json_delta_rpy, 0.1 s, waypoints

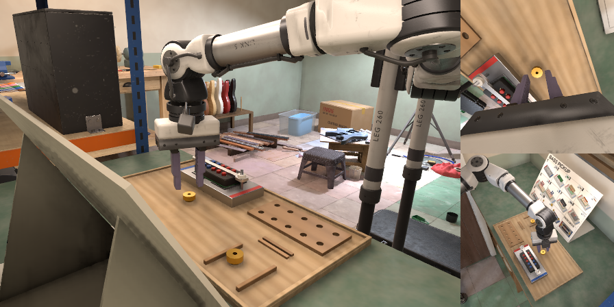R 694 -242 50, 0 0 -100, 93 -36 0, 32. Camera 1039 275 316, -62 -71 -32, -76 65 1

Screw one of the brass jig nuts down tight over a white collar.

{"arm": {"position": {"x": 0.2, "y": 0.3, "z": -25.8}, "rotation": {"roll": 0.0, "pitch": 0.0, "yaw": 4.8}}}
